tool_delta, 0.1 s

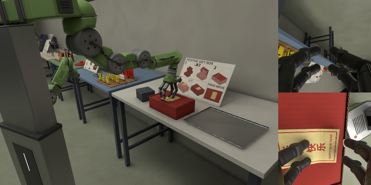R 153 491 1182, -22 96 -16, -78 -27 -57, 59, tips 18 -34 145, 18 42 146, -18 40 147, -18 -34 146. L -548 429 1483, -15 70 70, -98 1 -21, 14, tips 18 15 146, 18 -15 147, -18 -15 146, -18 15 147. Base. Camera 598, -2 36 93, 100 7 0

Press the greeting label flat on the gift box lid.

R500504505499500500520t500482500i500501500m500502500r500485501 L500500500500500500499t500500500i500501500m500501500r500500500 B500500500
